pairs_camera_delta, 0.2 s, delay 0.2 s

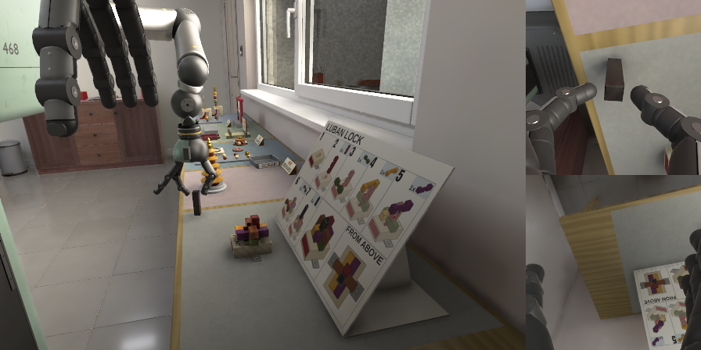R -142 -67 286, 3 94 33, -8 -33 94, 126, tips 0 -75 145, 23 74 147, 0 74 147, -23 74 147. L -186 41 879, 2 94 33, 100 -2 -3, 30, tips 0 25 145, 23 -100 132, 0 -23 147, -23 -98 133. Base. Camera 396, -3 -94 -33

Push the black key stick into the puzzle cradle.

R: position x=+0 y=+0 z=+0 | L: position x=+0 y=+3 z=+1 rotation rx=+0.0 ry=+0.1 rz=+0.0 grip=-3 thumb thumb_x=+0 thumb_y=-3 thumb_z=+0 index index_x=+0 index_y=-4 index_z=-4 middle middle_x=+0 middle_y=+3 middle_z=+0 ring ring_x=+0 ring_y=-5 ring_z=-5 | base forward=+0 left=+0 turn_left=+0.0
